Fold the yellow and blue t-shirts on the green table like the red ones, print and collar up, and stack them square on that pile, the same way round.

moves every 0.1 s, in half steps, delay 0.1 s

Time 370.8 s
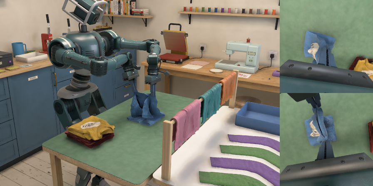C519 R495646670526595480445497416003e449592613 L521647653501600495446496416004e524586731

hold
hold
B500502500
B500506500
B500512500
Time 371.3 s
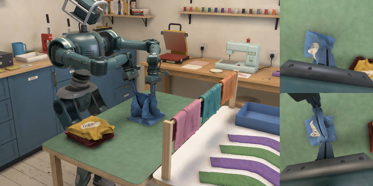C519 R495646671526595480445497416003e449592613 L521647653501600495446497416004e525586731

R500500502498500502500 B500517500
B499522500
B499526500
B499530500
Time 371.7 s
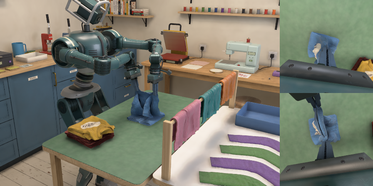C519 R500646678525594479445496416003e454591621 L526647661501600495446497416004e529586739

R502500500 B500533499
B500536499
B499537500
B499537500
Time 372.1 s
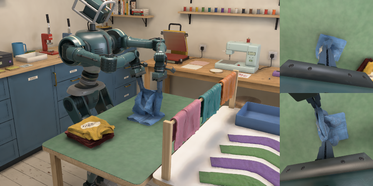C519 R508646690525594479445496416003e462591633 L534647673501600495446496416004e537586751

B499538500
B499537499
B499536500
B499534500
